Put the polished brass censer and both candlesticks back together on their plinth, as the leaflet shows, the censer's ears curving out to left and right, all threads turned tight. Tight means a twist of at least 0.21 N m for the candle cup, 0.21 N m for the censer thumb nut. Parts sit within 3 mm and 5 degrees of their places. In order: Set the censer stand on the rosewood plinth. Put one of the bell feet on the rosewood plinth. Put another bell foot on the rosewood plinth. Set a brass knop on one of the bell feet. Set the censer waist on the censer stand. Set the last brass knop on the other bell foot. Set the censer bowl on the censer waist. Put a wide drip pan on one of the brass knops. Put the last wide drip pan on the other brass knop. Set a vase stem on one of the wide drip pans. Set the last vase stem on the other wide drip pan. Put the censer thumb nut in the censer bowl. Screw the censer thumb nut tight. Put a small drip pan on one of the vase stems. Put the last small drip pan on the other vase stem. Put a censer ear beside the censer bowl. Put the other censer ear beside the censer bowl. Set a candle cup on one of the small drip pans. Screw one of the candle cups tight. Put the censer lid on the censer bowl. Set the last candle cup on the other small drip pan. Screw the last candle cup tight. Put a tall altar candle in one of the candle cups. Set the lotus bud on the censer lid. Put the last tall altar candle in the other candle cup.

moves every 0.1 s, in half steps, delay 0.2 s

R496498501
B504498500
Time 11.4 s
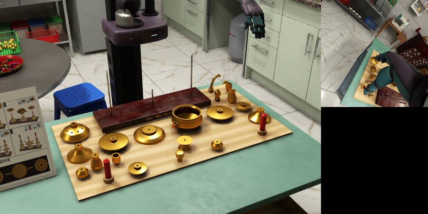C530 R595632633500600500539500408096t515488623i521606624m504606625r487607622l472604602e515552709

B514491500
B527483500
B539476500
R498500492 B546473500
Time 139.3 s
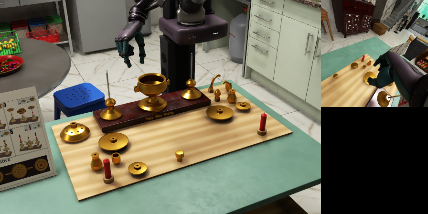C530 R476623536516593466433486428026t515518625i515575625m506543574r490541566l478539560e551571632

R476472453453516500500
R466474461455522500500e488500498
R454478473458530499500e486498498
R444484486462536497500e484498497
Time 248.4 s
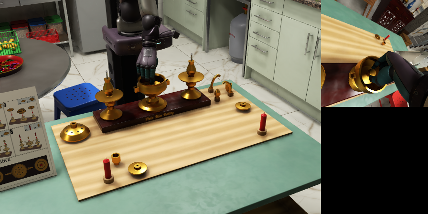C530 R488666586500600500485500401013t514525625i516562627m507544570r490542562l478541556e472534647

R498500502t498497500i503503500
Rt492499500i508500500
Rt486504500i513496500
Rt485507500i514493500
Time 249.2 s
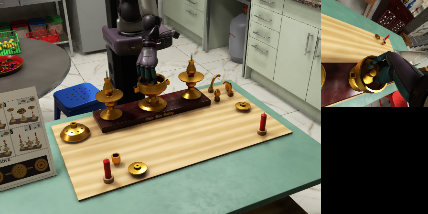C530 R488666586500600500485500401005t499530625i531557627m507544570r490542562l478541556e472534647

Rt514510499i493489496
hold
Rt514510498i493490495
Rt514511497
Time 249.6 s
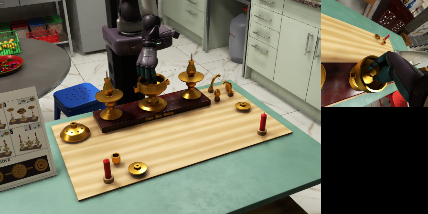C530 R488666586500600500485500401004t502530625i528555627m507544570r490542562l478541556e472534647

Rt514512496i493489494
Rt513514496i493488494
Rt513515496
Ri496486495
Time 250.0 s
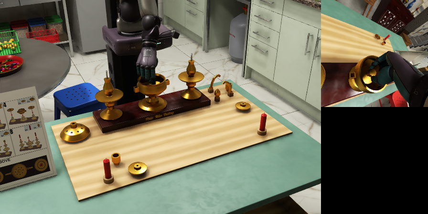C530 R488666586500600500485500401010t508527625i522560626m507544570r490542562l478541556e472535647

Rt509517495
Rt502499499i497502500
Rt501496500i499504500
Rt499495500i500504500
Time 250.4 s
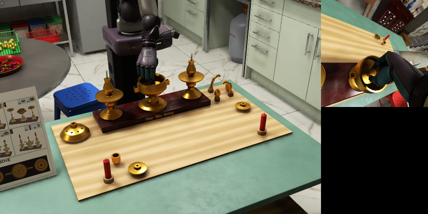C530 R488666586500600500485500401013t515526625i516563627m507544570r490542562l478541556e472534647

Rt494498500i505502500
Rt488502500i511498500
Rt485506500i514494500
Rt488508500i511492500
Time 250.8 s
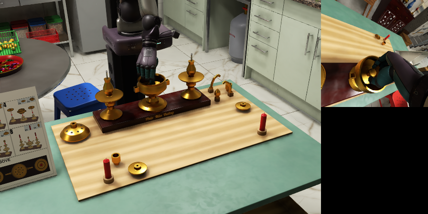C530 R488666586500600500485500401018t509522625i521566627m507544570r490542562l478541556e472534647

Rt497510500i504491499
Rt506513499i495487497
Rt512515498i491484495
Rt514510499i493489496
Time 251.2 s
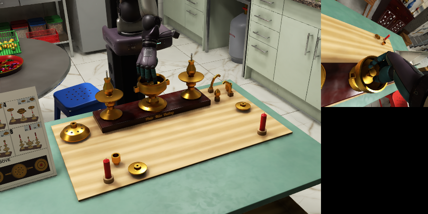C530 R488666586500600500485500401004t500531625i530555626m507544570r490542562l478541556e472534647

hold
Rt514510499i494490496
Rt513511498i493489495
Rt514512497
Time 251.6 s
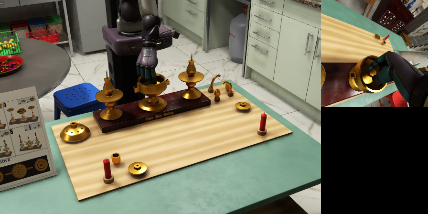C530 R487666586500600500485500401005t503530625i527556626m507544570r490542562l478541556e472534647

Rt514513496i494488494
Rt513515495i494487494
Rt512516495
Ri497485495
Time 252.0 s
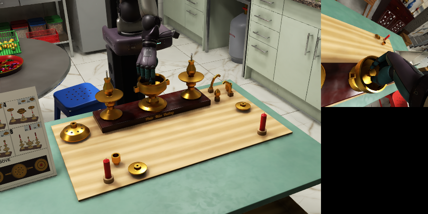C530 R488666586500600500485500401011t509526625i521560627m507544570r490542562l478541556e472534647

Rt503500500i498501500
Rt501497500i499504500
Rt500495500i499504500
Rt497497500i503503500
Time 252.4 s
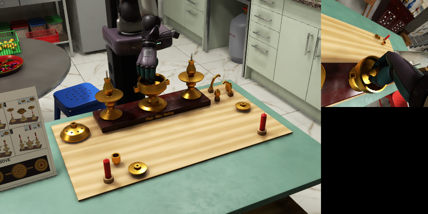C530 R488666586500600500485500401014t515524625i516564627m507544570r490542562l478541556e472534647

Rt491500500i509500500
Rt485505500i513495500
Rt485508500i513492500
Rt493509499i507491499
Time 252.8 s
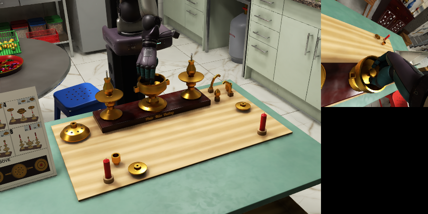C530 R488666586500600500485500401017t507523625i524565627m507544570r490542562l478541556e472534647

Rt503512499i498489498
Rt511515499i492485496
Rt512514498i491485495
Rt514509499i494489496
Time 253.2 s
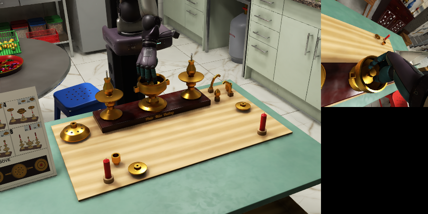C530 R488666586500600500485500401003t500532625i529555626m507544570r490542562l478541556e472534647

Ri494490496
Rt514510498i494490495
Rt514512498i493489495
Rt514513496
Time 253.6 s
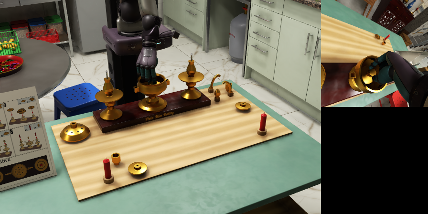C530 R488666586500600500485500401006t503529625i526557627m507544570r490542562l478541556e472534647

Rt513514496i494487494
Rt513515495
Ri496485495
Ri498485495
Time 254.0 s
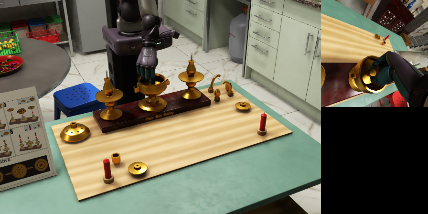C530 R488666586500600500485500401012t510526625i519561627m507544570r490542562l478541556e472534647

Rt502498500i497502500
Rt500495500i499505500
Rt497496500i502504500
Rt492498500i507502500
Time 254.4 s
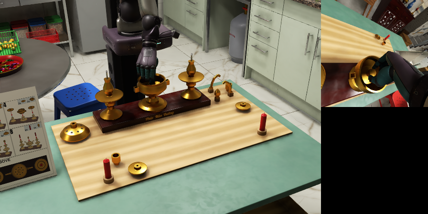C530 R488666586500600500485500401015t515524625i515564627m507544570r490542562l478541556e472534647

Rt487503500i512497500
Rt485507500i514493500
Rt490509500i510492500
Rt499510500i502490499
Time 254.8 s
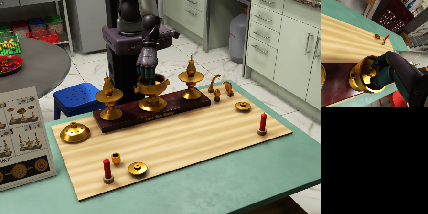C530 R488666586500600500485500401015t503524625i527563627m507544570r490542562l478541556e472534647

Rt508513499i494486496
Rt512515498i491484494
Rt513510499i493489496
Rt514509499
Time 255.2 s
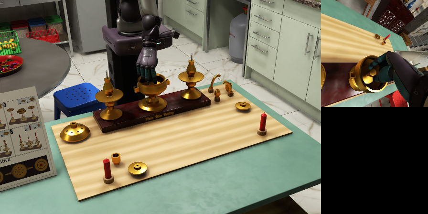C530 R488666587500600500485500401003t500531625i529554626m507544570r490542562l478541556e472534647

Rt514510499i494490496
Rt514511498i493489495
Rt514512497
Rt514514496i493488494
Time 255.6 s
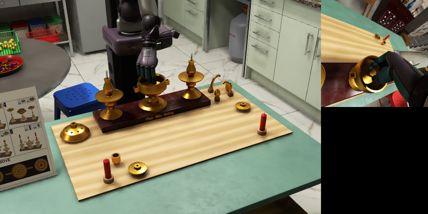C530 R488666586500600500485500401007t504529625i526557627m507544570r490542562l478541556e472534647

Rt513515495
Ri496486494
Rt510517495i498485495
Rt502499500i496501500
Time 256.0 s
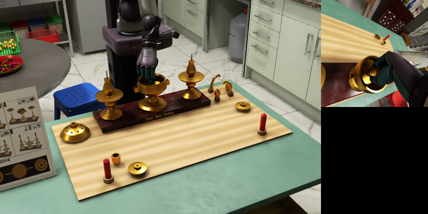C530 R488666586500600500485500401012t512526625i519561627m507544570r490542562l478541556e472534647

Rt501496500i498504500
Rt499495500i499504500
R498500502t495497500i504502500
Rt489501500i510499500
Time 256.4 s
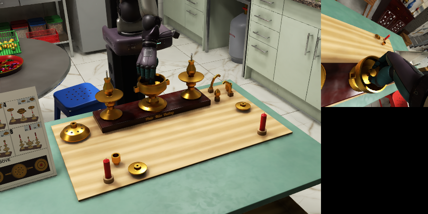C530 R488666586500600500485500401017t515523625i515565627m507544570r490542562l478541556e472534647

Rt485506500i514495500
Rt487508500i513493500
Rt495510500i505491499
Rt505512499i497488497
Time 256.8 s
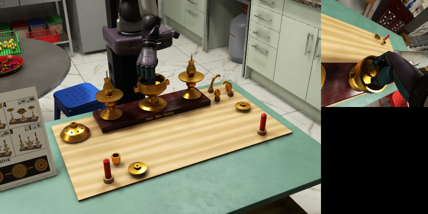C530 R488666586500600500485500401012t500526625i529562627m507544570r490542562l478541556e472535646

Rt511515498i491484495
Rt514510499i493488496
Ri494490496
Rt514510499i494490496
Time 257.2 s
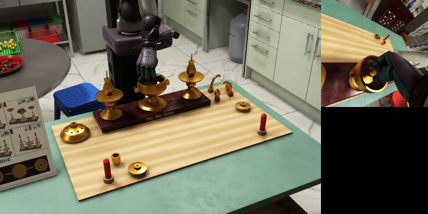C530 R488666586500600500485500401003t501531625i528555626m507544570r490542562l478541556e472535646

Rt513511498i493490495
Rt514512497i493489495
Rt514513496i494488494
Rt513515496i494487495
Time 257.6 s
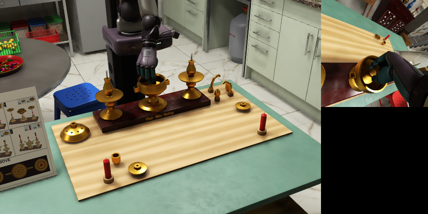C530 R488666586500600500485500401008t505528625i524558626m507544570r490542562l478541556e472535646

Rt512516496
Rt511517495
Rt503500499i497501500
Rt501498499i498503500
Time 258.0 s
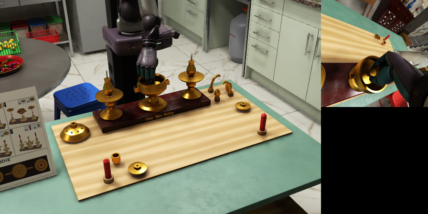C530 R488666586500600500485500401012t514526625i517562627m507544570r490542562l478541556e472535646

Rt500496500i499505500
Rt497497500i502503500
Rt491499500i508501500
Rt486504500i513496500
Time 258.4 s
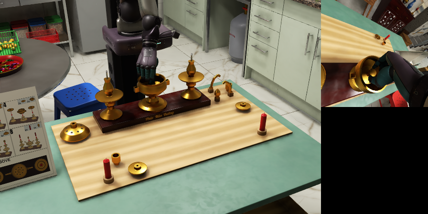C530 R488666586500600500485500401018t515522625i516566627m507544570r490542562l478541556e472535646

Rt485507500i514493500
Rt491509500i508492499
Rt501511500i500489498
Rt510514499i493486496
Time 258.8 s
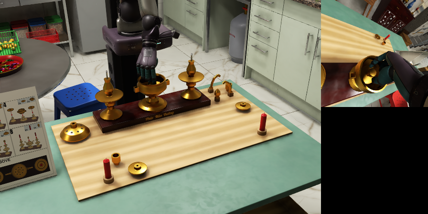C530 R488666586500600500485500401010t498527625i531560627m507544570r490542562l478541556e472535646

Rt513515498i492485495
Rt514509499i493489496
Rt514509499
Rt514510498
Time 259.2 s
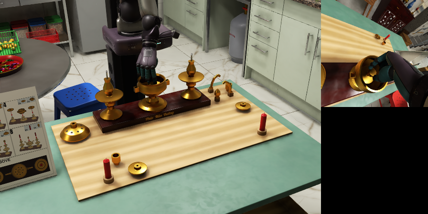C530 R488666586500600500485500401003t501532625i528555626m507544570r490542562l478541556e472535647

Rt514512497i494489495
Rt514513497i493489495
Rt514514496i493488494
Rt514515496i494487495
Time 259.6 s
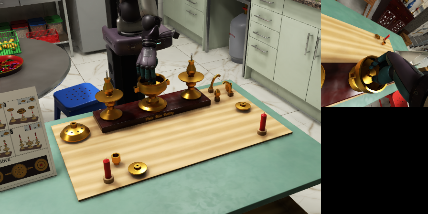C530 R487666586500600500485500401007t504528625i526557626m507544570r490542562l478541556e472535646

Ri496486494
Rt510517495i498485495
Rt503499500i497502500
Rt501496499i499505500
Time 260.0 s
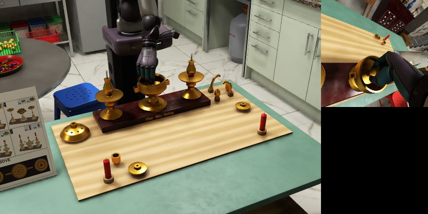C530 R488666586500600500485500401012t514526625i517562627m507544570r490542562l478541556e472535646

Rt498496500
Rt494498500i505502500
Rt488502500i511498500
Rt485506500i514494500
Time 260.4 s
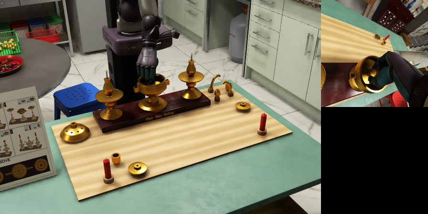C530 R488666586500600500485500401018t513522625i517566627m507544570r490542562l478541556e472535646

Rt488508500i511492500
Rt497510500i504491499
Rt507513499i496487497
Rt512515498i492484495
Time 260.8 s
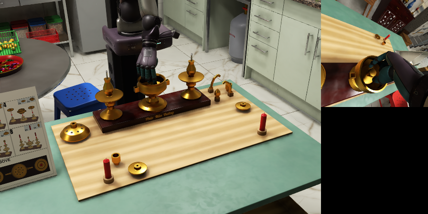C530 R488666586500600500485500401007t498529625i531559627m507544570r490542562l478541556e472535646

Rt514510499i493489496
hold
Rt514510499i493490496
Rt513511498i493489495
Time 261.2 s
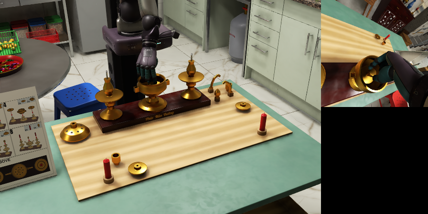C530 R487666586500600500485500401004t502530625i528555626m507544570r490542562l478541556e472535646

Rt514512497i493489495
Rt514514496i494488494
Ri494487494
Rt512516495
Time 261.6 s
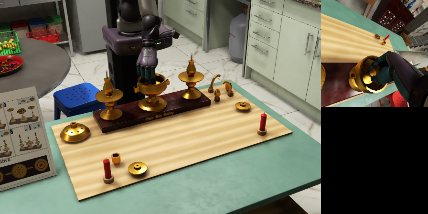C530 R488666586500600500485500401010t507527625i523559627m507544570r490542562l478541556e472535646

Ri497485495
Rt504500499i497501500
Rt501497500i498504500
Rt500496500i499505500
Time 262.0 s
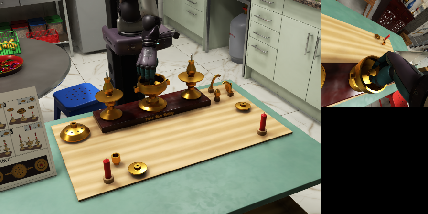C530 R488666586500600500485500401012t514526625i517562627m507544570r490542562l478541556e472535646

Rt496497500i503503500
Rt490500500i509500500
Rt486504500i514495500
Rt486508500i513492500
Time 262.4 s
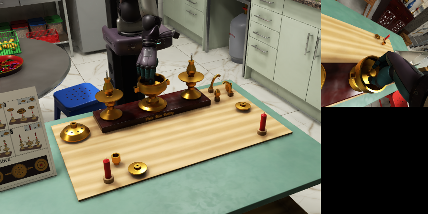C530 R488666586500600500485500401018t511522625i519566627m507544570r490542562l478541556e472535646

Rt493509499i507491499
Rt503512499i498489498
Rt510515499i492485496
Rt512514498i491485495
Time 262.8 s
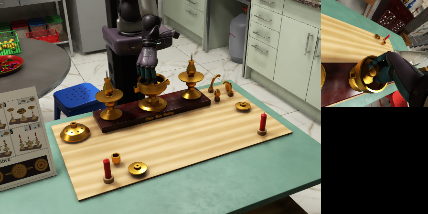C530 R488666586500600500485500401004t499531625i531556626m507544570r490542562l478541556e472535646

Rt514509499i494489496
Rt514509499i494490496
Rt515510498i494490495
Ri493489495
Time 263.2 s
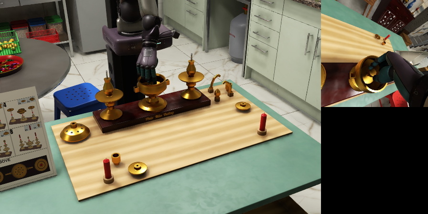C530 R488666586500600500485500401005t502530625i528555626m507544570r490542562l478541556e472535647

R500500502t514513497i493488495
Rt514514496i494487494
Ri495487495
Rt512517495i497485494
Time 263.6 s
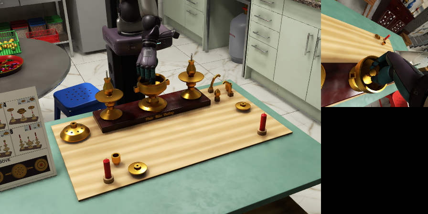C530 R488666586500600500485500401010t508526625i521560627m507544570r490542562l478541556e472535646

Ri498485495
Rt503498500i497503500
Rt501495500i499505500
Rt498495500i501504500
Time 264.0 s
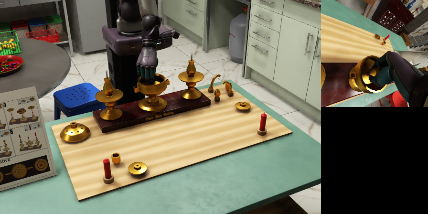C530 R488666586500600500485500401013t515526625i516562627m507544570r490542562l478541556e472535646

Rt493498500i507501500
Rt487503500i512497500
Rt485507500i514493500
Rt489509499i509492499
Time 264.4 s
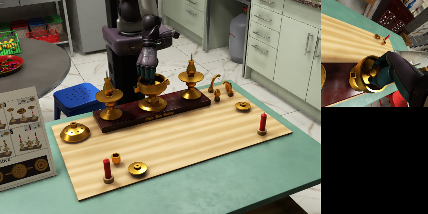C530 R488666586500600500485500401018t509522625i522565627m507544570r490542562l478541556e472535646

Rt498510499i501490498
Rt508513499i494487497
Rt512515499i492485496
Rt514510500i494489497
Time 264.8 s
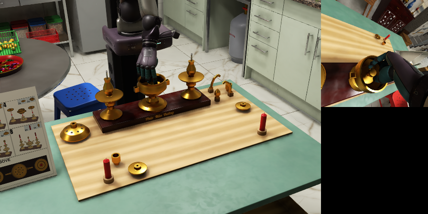C530 R488666587500600500485500401003t500531624i529555626m507544570r490542562l478541556e472535646

Ri494490496
Rt514510498i493490495
Rt514511497
Rt514512496i493488494
